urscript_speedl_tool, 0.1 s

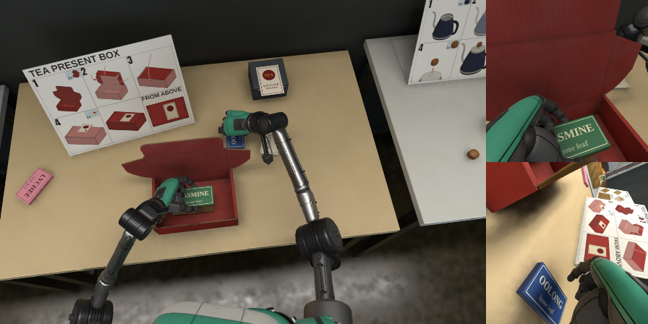R -30 1055 571, -3 86 51, -100 1 -6, 51, tips 15 2 124, 15 92 125, 6 43 74, -10 40 66, -21 39 59. L -147 1005 324, 55 83 6, 12 -1 -99, 35, tips 16 -12 124, 16 -79 125, 6 -45 63, -10 -43 56, -22 -41 51. Base. Camera 1898, 0 92 39, 100 0 0

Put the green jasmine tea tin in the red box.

speedl(in_tool([0.000, 0.000, 0.000, 0.00, 0.00, 0.00]), a=5) # right
rq_move(120) # right
set_thumb([0.000, 0.000, 0.000]) # right
set_index([0.000, 0.000, 0.000]) # right
set_middle([0.000, 0.000, 0.000]) # right
set_ring([0.000, 0.000, 0.000]) # right
set_little([0.000, 0.000, 0.000]) # right
speedl(in_tool([-0.075, -0.004, 0.113, 0.03, 0.00, 0.02]), a=5) # left
rq_move(202) # left
set_thumb([0.000, 0.000, 0.000]) # left
set_index([0.000, 0.000, 0.000]) # left
set_middle([0.000, 0.000, 0.000]) # left
set_ring([0.000, 0.000, 0.000]) # left
set_little([0.000, 0.000, 0.000]) # left
set_base([0.000, 0.000, 0.00])
